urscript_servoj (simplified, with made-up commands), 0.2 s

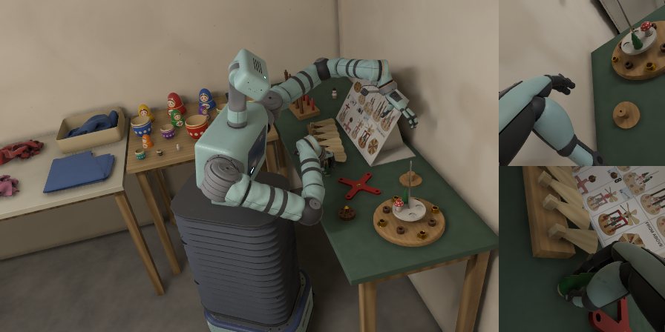R joints 72 0 -70 102 57 -92 72, 316 224 827, 5 4 -100, 46 89 6, 12, tips 12 23 104, 18 51 105, 3 45 105. L joints 81 82 -50 100 115 -77 29, 570 279 1023, 0 0 -100, -85 52 0, 81, tips 13 26 94, 18 -104 94, 3 -104 96. Torso joints 180. Base. Camera 674 -1178 1897, -37 74 -57, 93 34 -16
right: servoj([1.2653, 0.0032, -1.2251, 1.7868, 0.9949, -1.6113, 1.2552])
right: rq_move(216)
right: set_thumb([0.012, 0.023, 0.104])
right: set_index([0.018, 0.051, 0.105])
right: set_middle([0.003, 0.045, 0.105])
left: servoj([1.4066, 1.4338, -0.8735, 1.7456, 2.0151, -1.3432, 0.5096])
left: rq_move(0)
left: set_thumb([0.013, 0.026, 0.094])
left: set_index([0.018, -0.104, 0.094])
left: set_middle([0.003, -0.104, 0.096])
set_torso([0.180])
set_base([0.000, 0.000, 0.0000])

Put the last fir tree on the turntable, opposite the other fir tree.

right: rq_move(255)
right: set_thumb([0.013, 0.029, 0.103])
right: set_index([0.017, 0.047, 0.104])
right: set_middle([0.003, 0.044, 0.104])
left: set_middle([0.004, -0.104, 0.095])
set_base([0.000, 0.000, -0.0002])
